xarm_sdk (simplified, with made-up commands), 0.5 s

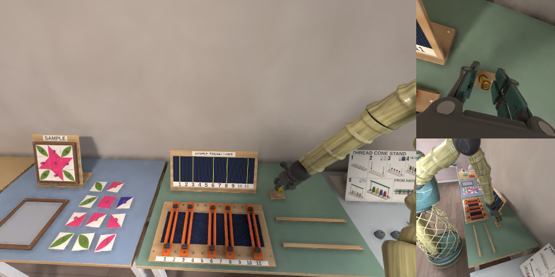R 665 -501 91, 41 -8 -91, -21 -98 -1, 36. Base. Camera 137 -16 833, 80 -14 -59, -17 -99 0
arm.set_servo_cartesian([665.5, -500.6, 90.7, -179.6, -24.7, -12.4])
arm.set_gripper_position(275)
base.move(0.0, 0.0, 0.0)

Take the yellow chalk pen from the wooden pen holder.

arm.set_servo_cartesian([667.5, -501.8, 83.5, -179.5, -24.9, -12.4])
arm.set_gripper_position(1)
base.move(0.1, 0.0, 0.0)
